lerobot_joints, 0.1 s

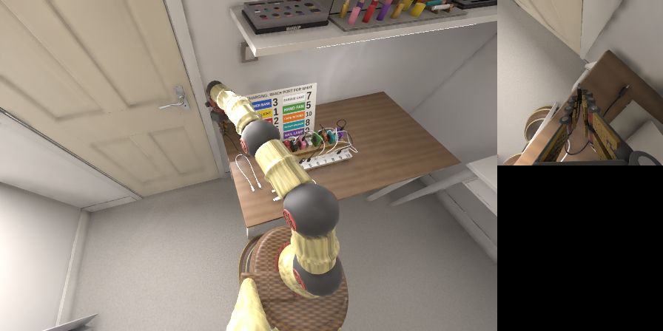R joints -27 34 48 27 0 70 150, 715 344 68, 1 0 -100, 84 -54 1, 7. Torso joints 122. Base. Camera 47 196 817, 51 0 -86, 1 -100 0
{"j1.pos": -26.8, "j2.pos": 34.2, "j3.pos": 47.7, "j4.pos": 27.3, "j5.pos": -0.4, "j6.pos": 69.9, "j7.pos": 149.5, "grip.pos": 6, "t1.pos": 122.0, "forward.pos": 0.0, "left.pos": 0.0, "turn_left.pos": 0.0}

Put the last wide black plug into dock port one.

{"j1.pos": -29.2, "j2.pos": 27.0, "j3.pos": 51.2, "j4.pos": 32.0, "j5.pos": -0.6, "j6.pos": 69.6, "j7.pos": 137.4, "grip.pos": 0, "t1.pos": 121.9, "forward.pos": 0.0, "left.pos": 0.0, "turn_left.pos": 0.0}
